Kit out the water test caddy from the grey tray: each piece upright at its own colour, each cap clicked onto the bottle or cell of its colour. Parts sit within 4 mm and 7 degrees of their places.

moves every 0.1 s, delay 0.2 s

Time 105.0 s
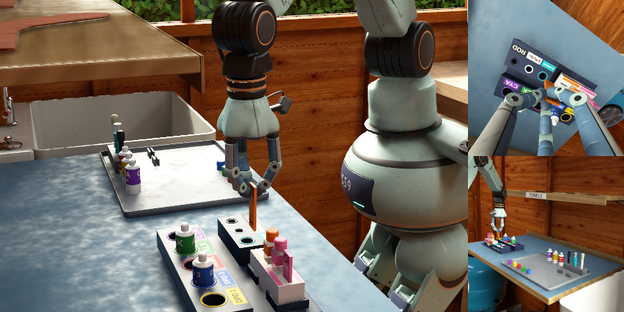C519 R505596488504600500529499404000t500493646i508505646m493504646e545490549

R504507491
hold
hold
hold
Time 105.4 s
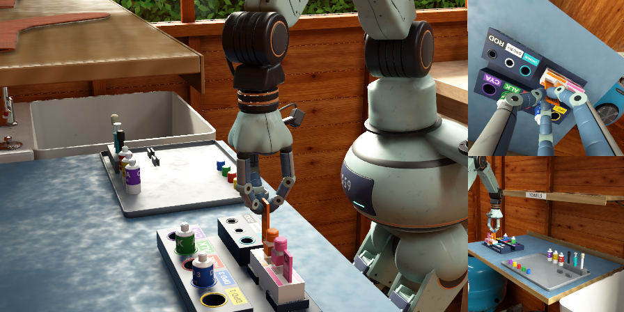C519 R508599481504600500529499404000t500493646i508505646m493504647e545493545

R499503501499499500500
R500506501498499501500
R500506500
R500506500
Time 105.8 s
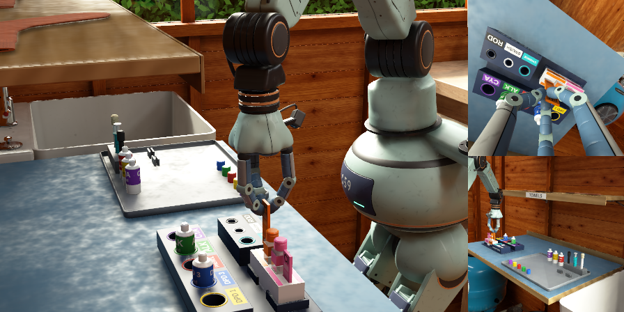C519 R508600481504600499530498405000t500493646i508505646m493504647e545492546

R500509500
R500512500
R500514500
R500516500
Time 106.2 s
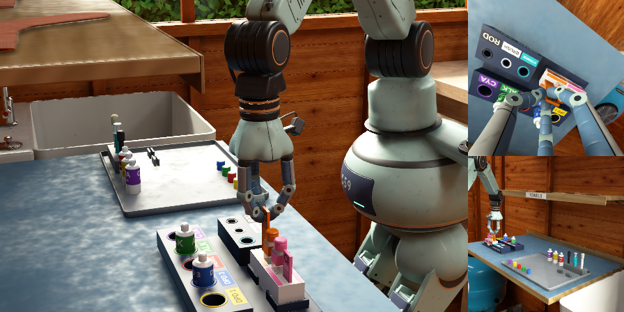C519 R508603481504600498530497405000t500493646i508505646m493504647e544494545

R500514500
R500509500
R500504500
hold
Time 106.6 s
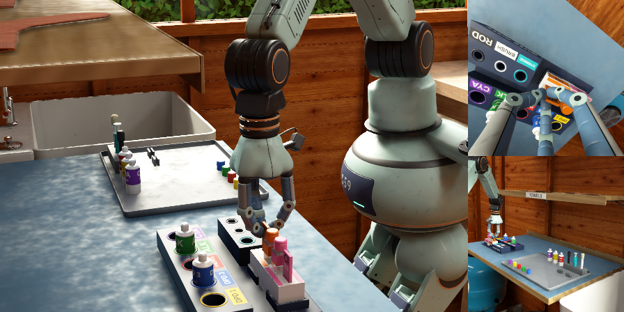C519 R508609481504600498530497405000t500493646i508505646m493504647e543496543

hold
R500499500t500505497i490496494m508496495
Rt500502499i497499498m503499498
R500498500t500499500i501501500m499501500
R500498500t500497500i503502500m498502500
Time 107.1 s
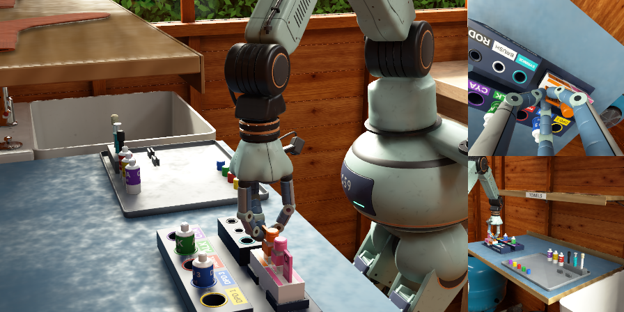C519 R508610481504600498530497405001t500493646i508505646m493504647e543496543

R500498500t500495500i504502500m496502500
R500496500t500483500i515508500m485509499
R500490500t500481500i515508500m484509499
R499484501500501500500t500486500i511507500m487507500
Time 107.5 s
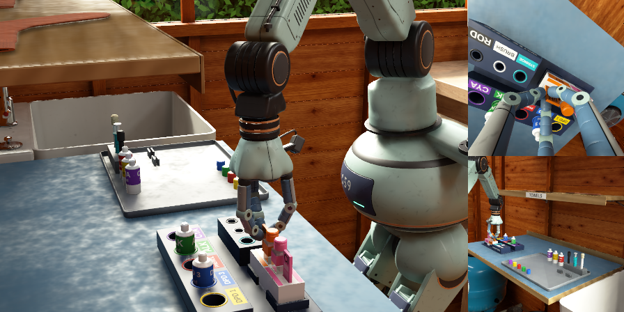C519 R508609481504600498530497405009t500488646i512507646m489506647e543496543

R495481507500504500500i505503500
R489481516500507501500
R479485530500514502500
R470491543500520503500
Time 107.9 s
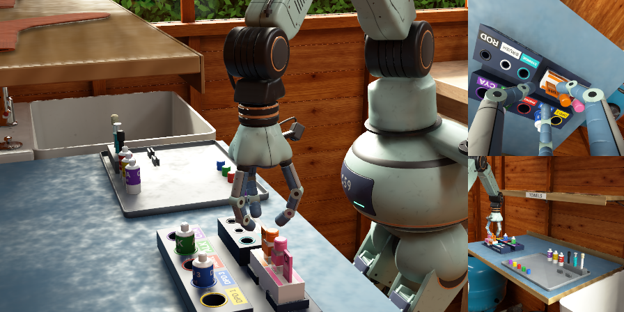C519 R506602483503600498526497404041t500472646i525514646m475514646e544491548

R466495549499523503500
R464495552499524503500
R464495552499524503500
R464496552499524504500
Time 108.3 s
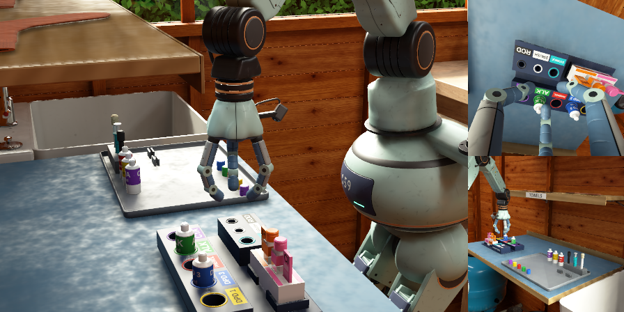C519 R493598502498600496496496400042t500471646i525514646m475514646e542485560

R464496552498524504500
R464495552498524503500
R464495552498524503500
R464496552497524503500
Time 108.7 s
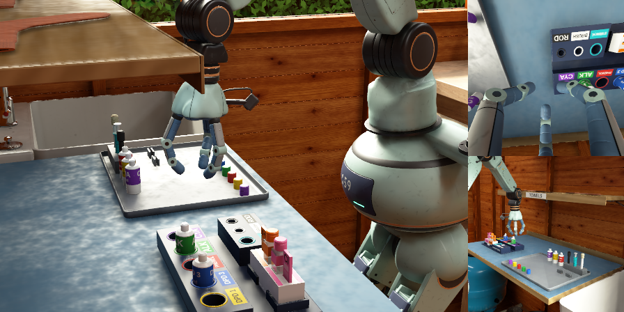C519 R477596525492600495461492408042t500471646i525514646m475514646e539482570

R464496551497524503500
R464496551497524504500
R465498551496523504500
R466501549496522503500
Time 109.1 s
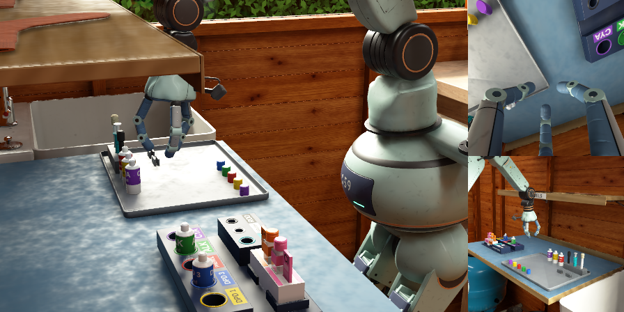C519 R461594548486599494431486429042t500471646i525514646m474514646e536482579

R471508541496519502500
R477516533497515502500
R486521520499509502500
R494521508500503501500
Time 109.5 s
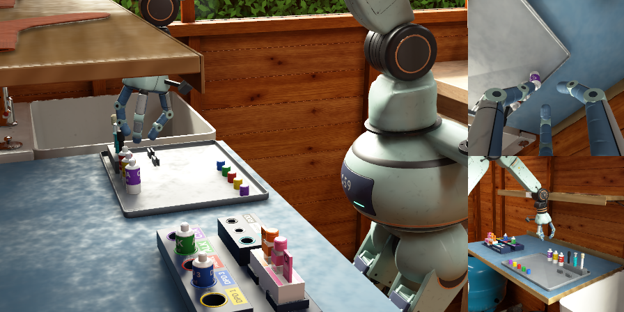C519 R447596568480598493413479455042t500471646i525514646m474514646e529485586

R498514502
hold
hold
R501500500
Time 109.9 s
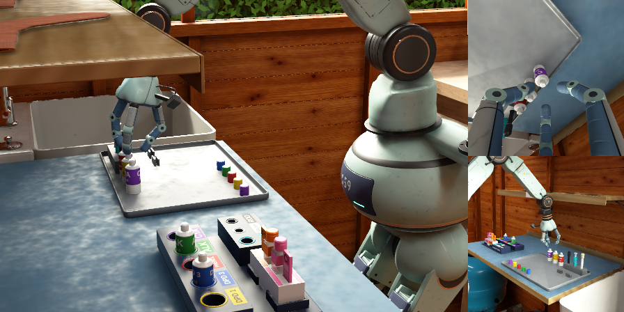C519 R445603572479597493411478460042t500471646i525514646m474514646e526488586

R501501500
R500507500
R499514500
R500520500
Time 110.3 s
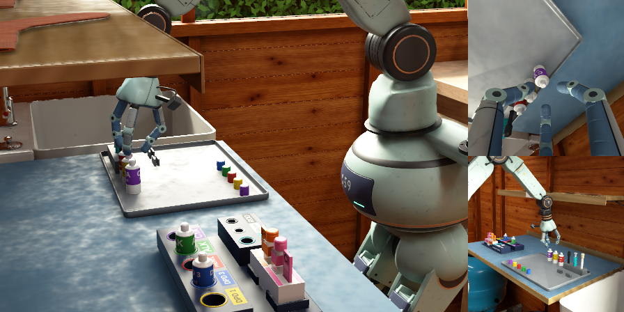C519 R445603572478597493411478460042t500471646i525514646m474514646e525488586

R500522500
R500520500
R500515500
R500509500
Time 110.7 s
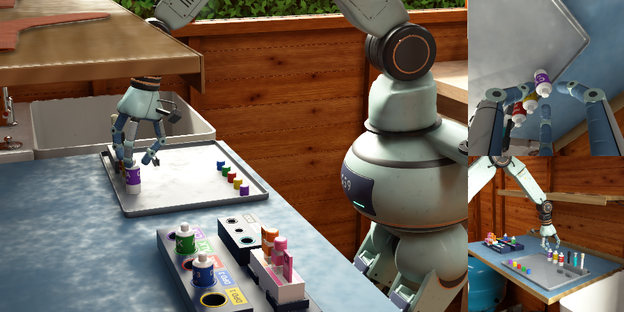C519 R445612572479597494411478460042t500471646i525514646m474514646e521492585

hold
hold
hold
Rt500504500i496498500m504498500
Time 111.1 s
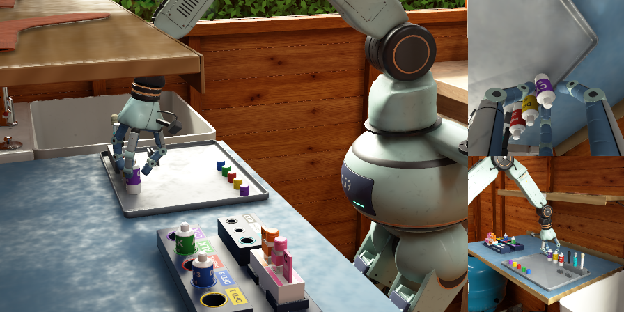C519 R445615572479597494411478460042t500471646i525514646m474514646e520493585

hold
Rt500504500i496498500m504498500
Rt500504500i496498500m504498500
Rt500504500i496498500m504498500
Rt500504500i496498500m504498500
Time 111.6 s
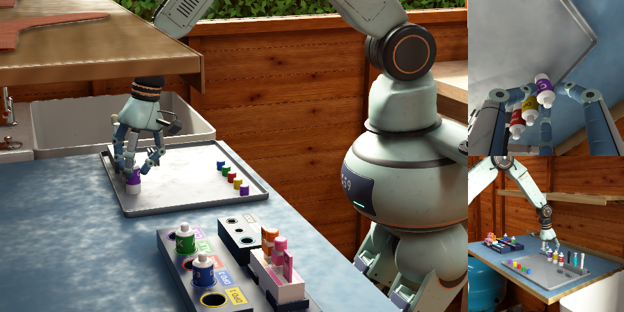C519 R445615572479597494411478460032t500476646i521512646m479512647e520493585

Rt500504500i496498500m504498500
Rt500502499i497498499m503499499
Rt500505497i492495496m508495496
Rt500509495i487492493m513492493
Rt500511496i486492493m513492493
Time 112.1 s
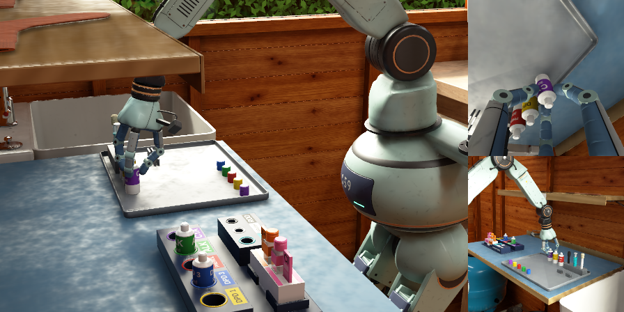C519 R445615572479597494411478460027t500479647i519511647m481511647e520493585

Rt500510496m513493494
hold
hold
R502492494
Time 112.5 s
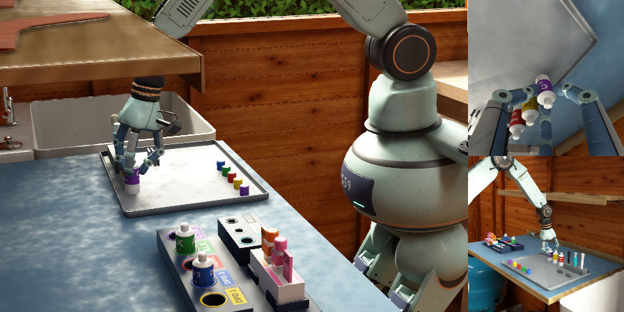C519 R445615572479597494411478460025t500480646i518510646m482510646e520493585

R506484487
R512483474
R517487460500500499500
R520489451
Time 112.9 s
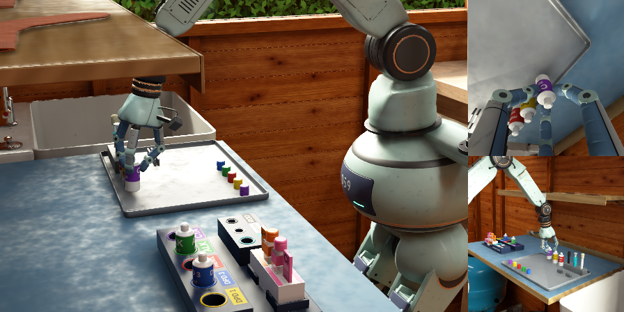C519 R446611568478597494411478460025t500480646i518510646m482510646e524490583

R522490446500500499500
R523490445500500499500
R523490445500500498500
R523490444
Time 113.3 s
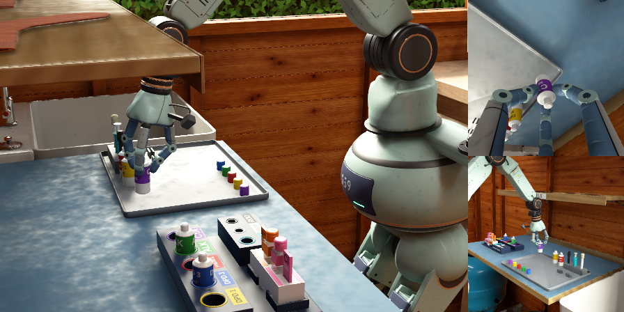C519 R455606546479598494411479460025t500480646i518510646m482510646e530488574

R522491446499500499500
R522491447499500499500
R522492449499499498500
R519497454
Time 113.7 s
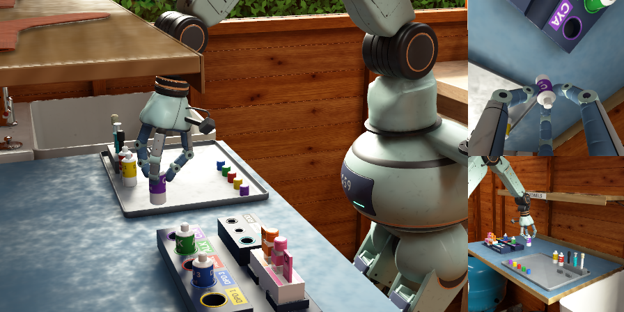C519 R465602522481598494411480460025t500480646i518510646m482510646e534488564

R515502464500500499500
R510510475
R505515487
R502511495
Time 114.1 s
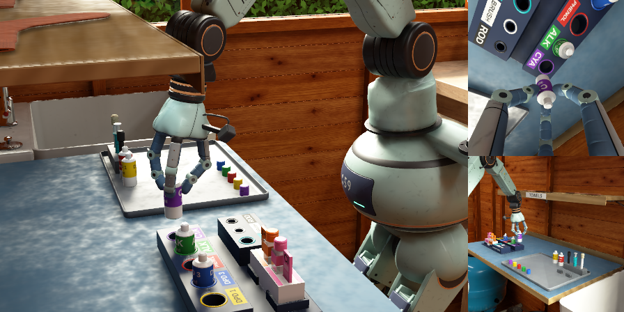C519 R473601504483598494410482459025t500480646i518510646m482510646e536491556

hold
hold
R500500500
hold
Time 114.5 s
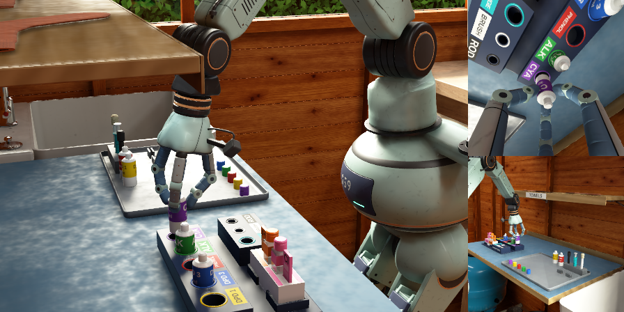C519 R474605502483598494410482459025t500480646i518510646m482510646e535493555

R500501500
R499503500
R499505500
R499506500501500500500
R500509500
R500510499
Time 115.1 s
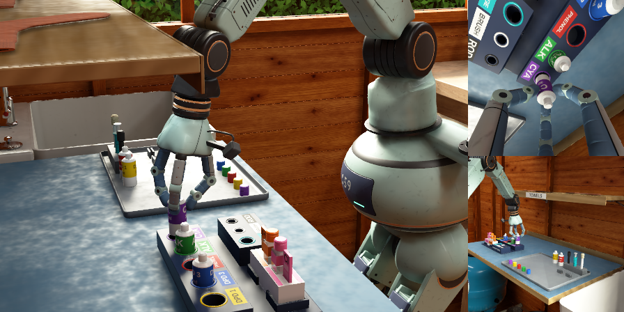C519 R473607502483598494410482459025t500480646i518510646m482510646e534494554

R500511500i488492494m513495494
R500511500
R500510500
R500508500
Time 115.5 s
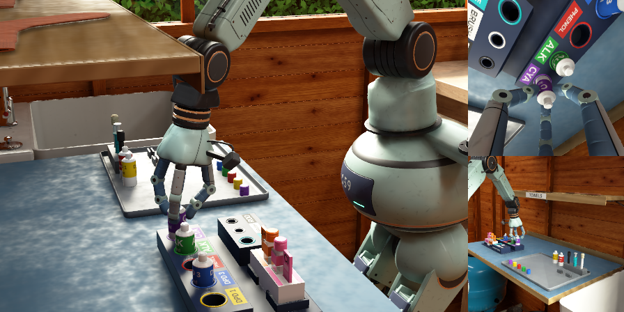C519 R473611502483598495410482459025t500480646i518510646m482510646e533496553

R500505500
hold
hold
Rt500508497i490494495m509495496
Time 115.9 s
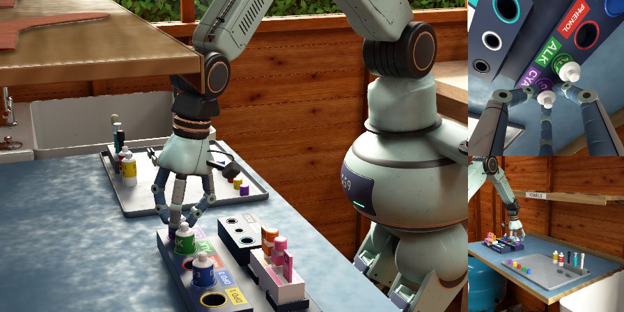C519 R473614502483598495410482459025t500480646i518510646m483510646e532497552

R500499500t500503499i497498499m503498499
Rt500499500i501500500m499501500
R500497500t500497500i503501500m497502500
R500490500t500495500i504502500m496503500
R500482500t500493500i506504500m494503500
R500476500t500495500i504503500
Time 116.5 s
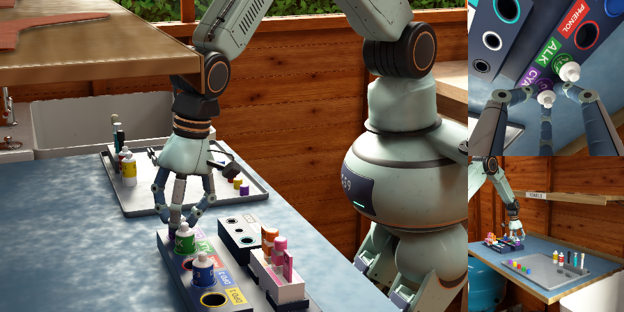C519 R473613502483598495410483459030t500477646i521511647m480512646e532496553

R500473503
R495470513500499500500
R490468525
R485472539500499501500
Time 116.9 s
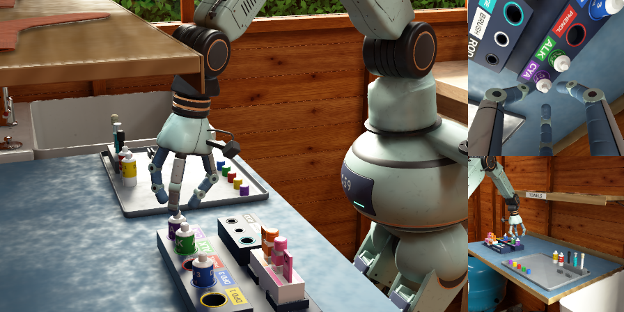C519 R473602503483598495411482459041t500471646i525514647m475514646e536491557

R480476549500498501500
R478481555501497501500
R477485557501497501500
R477487557501498501500
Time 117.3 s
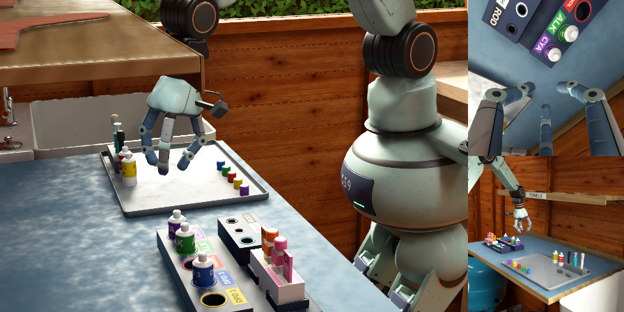C519 R466590520482598494412481457041t500471646i525514647m475514646e538483569

R478487556501498501500
R477488558501498501500
R477491557501498501500
R477496557501498501500
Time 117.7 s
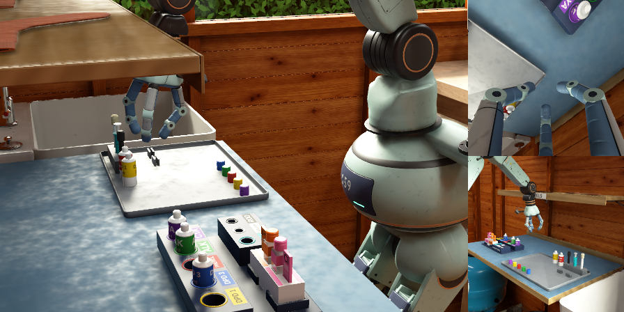C519 R456584545481598493414480453041t500471646i525514647m475514646e538480580

R477502557501498502500
R478513554501498502500
R481524547501498501500
R487532531
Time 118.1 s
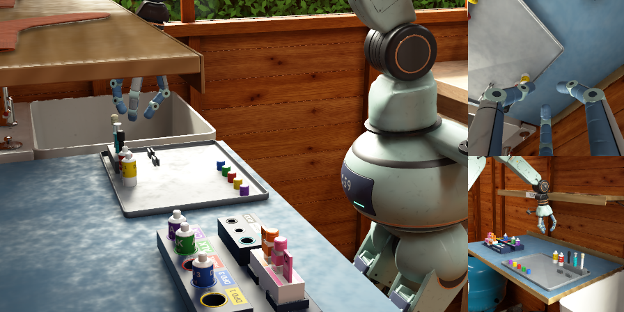C519 R446584571479597493416478450042t500471646i525514647m475514646e534482588

R494536517
R498533506
R499525502
R500514500
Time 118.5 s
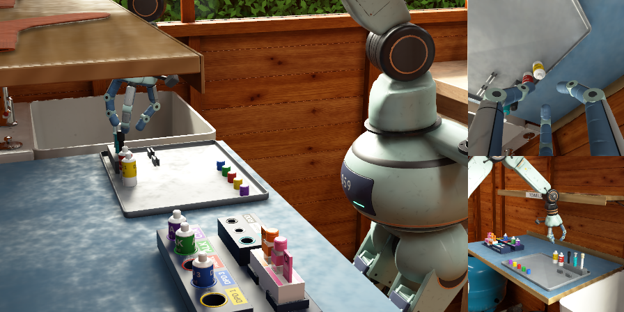C519 R441598583479598493417479449042t500471646i525514647m475514646e525488591

hold
hold
R500500500
R500502500
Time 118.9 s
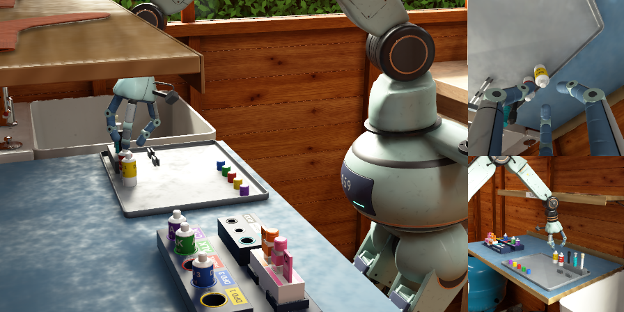C519 R441603583479597494417478449042t500471646i525514647m475514646e524489590

R500507500
R500513500
R500519500
R500523500
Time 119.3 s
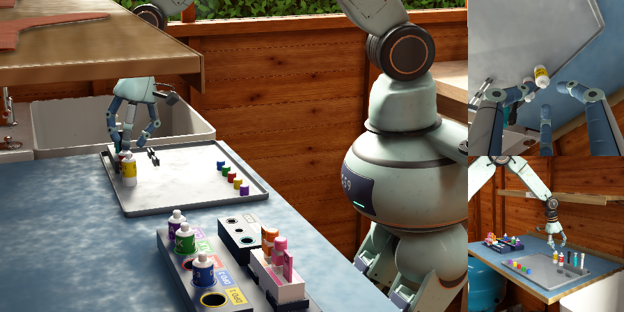C519 R441605583479597494417478449042t500471646i525514647m475514646e522490590

R500521500
R500516500
R500508500
hold
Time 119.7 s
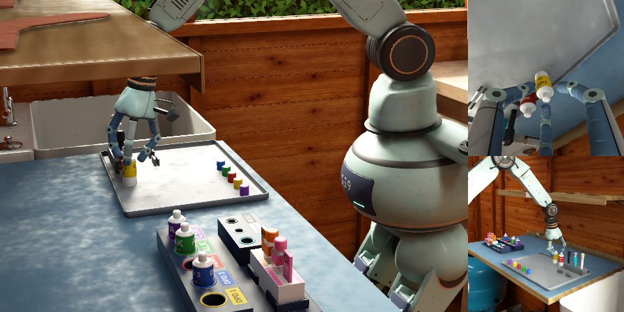C519 R441614583479598494417479449042t500471646i525514647m475514646e518494590

hold
Rt500504500i496498500m504498500
hold
Rt500504500i496498500
Rt500504500i496498500m504498500
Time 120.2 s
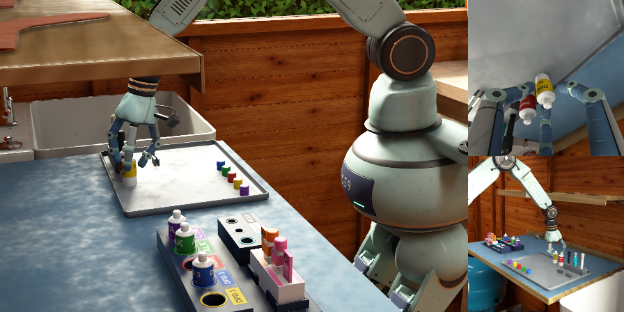C519 R441615583479597494417478449038t500473646i523513647m476513646e518494590

Rt500504500i496498500m504498500
Rt500504500i496498500m504498500
Rt500505500i495498500m504498500
Rt500502499i496498498m503498498
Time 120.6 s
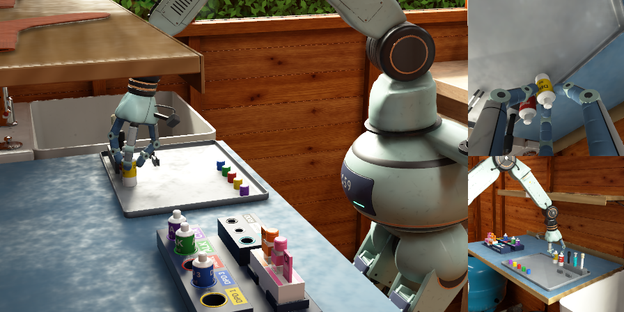C519 R441615583479597494417478449029t500478646i519511647m480512647e518494590

Rt500506497i491495496m508495496
Rt500510495i487492492m513492493
Ri487492493m513492493
Rm513493494
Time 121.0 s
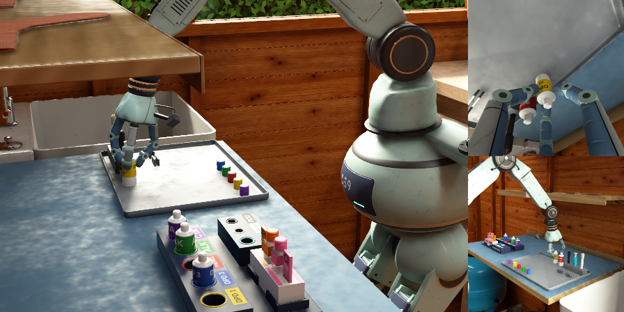C519 R441615583479597494417478449025t500479646i517510646m482511646e518494590

Ri488493494
hold
hold
R501492495
R504484488
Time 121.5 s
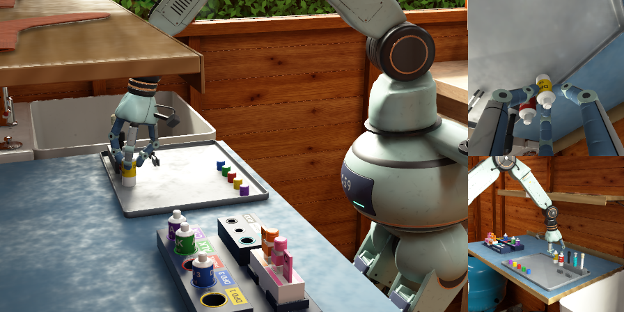C519 R441615583479597494417478449025t500479646i517510646m482510646e518494590

R510482474
R514484461
R518485451500500499500
R519486447
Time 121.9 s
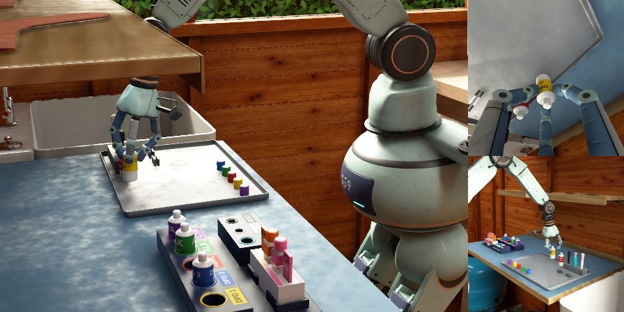C519 R445608572478597494417478449025t500479646i517509646m482510646e523490586

R520486446
R520487445500500499500
R520486445
R520486446500499499500
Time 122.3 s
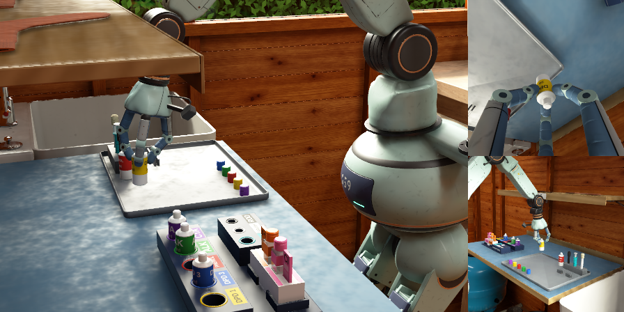C519 R454602548479598494416479449025t500479646i517509646m482510646e530487576

R520486446
R520487446500500499500
R520487445
R520486444500500499500
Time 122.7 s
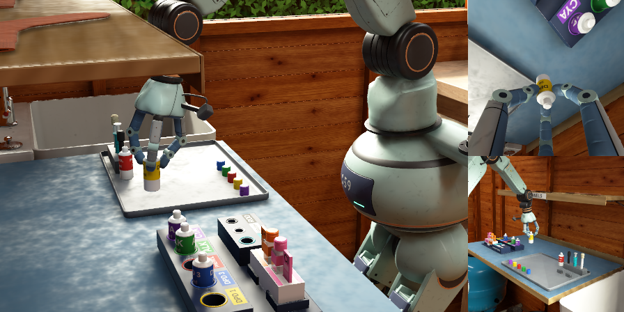C519 R462596525480598495417481448025t500479646i517509646m482510646e535486568

R519486446
R520486445499500499500
R520487446
R520488446500500499500
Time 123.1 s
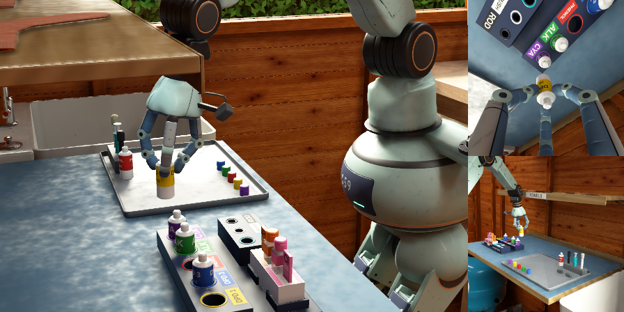C519 R471590500481598495416482449025t500479646i517509646m482510646e538489557

R520490444
R520493444500500499500
R521497444
R521503445
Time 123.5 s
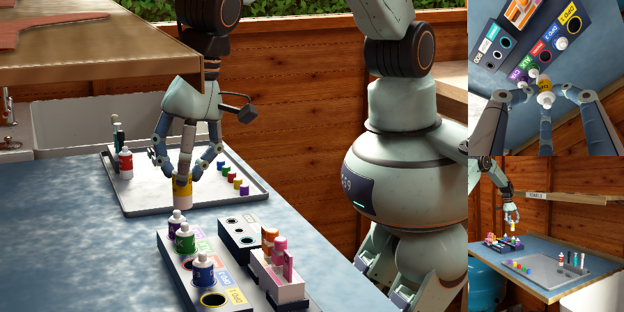C519 R480585476483598496416483449025t500479646i517509646m482510646e540496545

R519514449
R516524456500500499500
R510531470
R505535483
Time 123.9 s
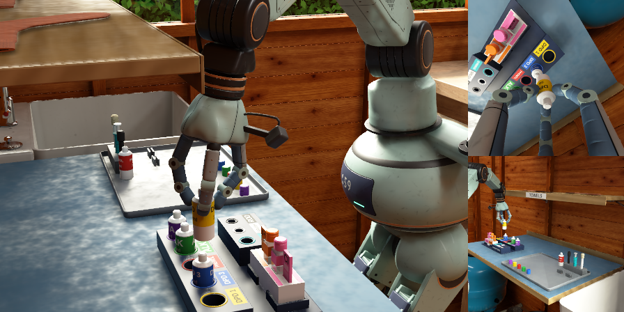C519 R488591454484599497416484449025t500479646i517509646m482510646e541512530

R502530494
R501523499
R500513500
hold
